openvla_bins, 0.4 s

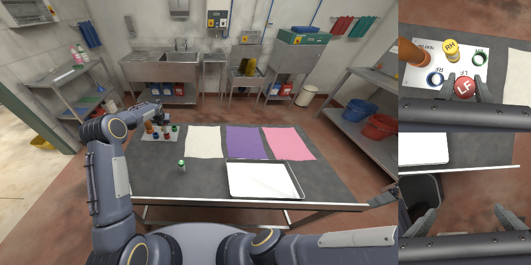R 566 205 384, 0 71 70, 100 0 0, 110. L -231 -57 884, -1 30 96, 100 -2 2, 34. Base. Head 0 45. Camera 709, 0 -71 -70

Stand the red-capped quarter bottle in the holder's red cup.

128 128 128 128 128 128 255 128 140 139 128 128 128 69 128 128 128 128 128
